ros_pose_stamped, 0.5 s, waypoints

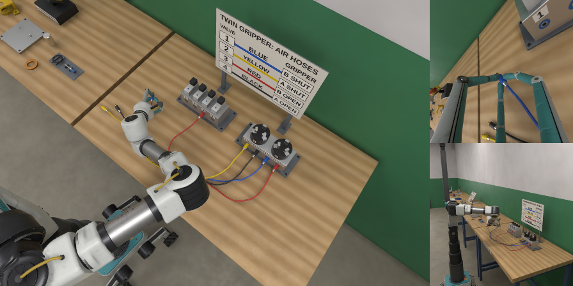R 620 171 950, 60 52 -61, -46 -39 -79, 11, tips 0 -10 198, 11 4 198, -12 5 198. Camera 319 -464 1998, 29 25 -92, 67 -74 1
pose: {position: {x: 0.6202, y: 0.1713, z: 0.9499}, orientation: {x: -0.814, y: 0.376, z: -0.184, w: 0.403}}
gripper: {position: 0.0105}
thumb: {thumb_x: 0.0000, thumb_y: -0.0104, thumb_z: 0.1975}
index: {index_x: 0.0107, index_y: 0.0044, index_z: 0.1979}
middle: {middle_x: -0.0121, middle_y: 0.0048, middle_z: 0.1980}

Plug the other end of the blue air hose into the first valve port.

pose: {position: {x: 0.6347, y: 0.0842, z: 0.9520}, orientation: {x: -0.713, y: 0.540, z: -0.272, w: 0.355}}
gripper: {position: 0.0000}
thumb: {thumb_x: 0.0000, thumb_y: -0.0084, thumb_z: 0.1967}
index: {index_x: 0.0009, index_y: 0.0020, index_z: 0.1940}
middle: {middle_x: -0.0002, middle_y: 0.0028, middle_z: 0.1940}
